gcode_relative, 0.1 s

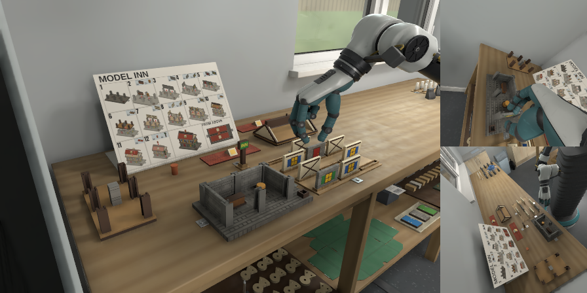R 432 -327 171, 0 0 -100, 100 -4 0, 19, tips 15 30 124, 24 64 125, 6 64 126, -10 40 66, -22 40 60. Base. Camera 656 239 400, -4 -92 -40, -100 5 -2

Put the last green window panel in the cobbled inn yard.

G91 G1 X0.4 Y-1.2 Z-0.6
M100 (base) -0.7 0.5 0.1
